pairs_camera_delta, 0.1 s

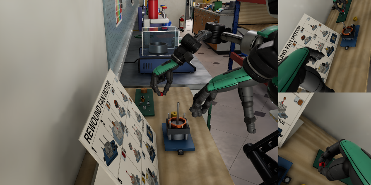R 91 -2 985, 0 93 38, -100 -2 6, 6, tips 15 37 124, 24 57 125, 7 58 125, -10 43 56, -22 42 51. L 191 57 541, 2 92 39, 69 27 -67, 96, tips 15 12 123, 21 -106 124, 4 -106 125, -13 -107 122, -28 -104 102. Base. Camera 1363, -3 -92 -39

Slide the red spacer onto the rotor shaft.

R: position x=+15 y=+4 z=-53 rotation rx=+0.1 ry=-0.2 rz=+0.4 grip=-6 thumb thumb_x=+1 thumb_y=+9 thumb_z=-3 index index_x=-1 index_y=-4 index_z=-1 middle middle_x=+0 middle_y=-5 middle_z=-2 ring ring_x=+0 ring_y=+0 ring_z=+0 little little_x=+0 little_y=+0 little_z=+0 | L: position x=+0 y=+0 z=+0 | base forward=+0 left=+0 turn_left=+0.0
